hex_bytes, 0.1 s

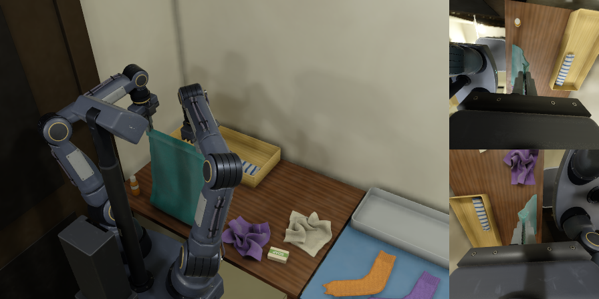R -134 991 1246, 4 100 6, -57 7 -82, 4. L -329 991 1383, 4 100 5, 57 -7 82, 4. Base. Camera 1376, -3 63 78, 100 5 0

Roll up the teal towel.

7FE7E0843810800800FFF7FF821843800800800FFF800800800
